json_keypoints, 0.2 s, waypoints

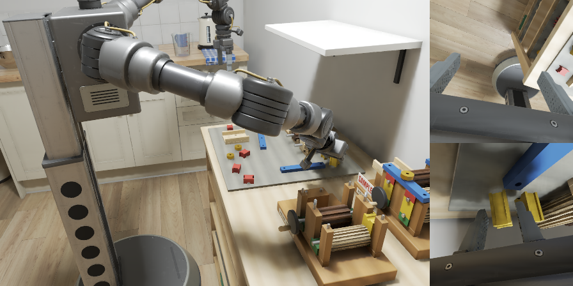R 700 -307 43, 62 33 -71, -47 88 0, 40. L 552 310 220, 0 0 -100, 0 -100 0, 110. Base. Camera 85 -1048 575, 25 85 -46, 95 -31 -5
{"right": {"points": [625.3, -346.7, 128.0, 714.1, -332.7, 43.1, 685.8, -280.4, 43.0]}, "left": {"points": [551.8, 310.3, 340.0, 551.7, 245.3, 220.0, 551.7, 375.3, 220.0]}, "base": [0.0, 0.0, 0.000]}

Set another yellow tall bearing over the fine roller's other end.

{"right": {"points": [624.9, -346.1, 128.5, 704.7, -315.7, 43.6, 695.4, -298.0, 43.6]}, "left": {"points": [551.5, 310.9, 339.5, 551.4, 245.9, 219.5, 551.5, 375.9, 219.5]}}
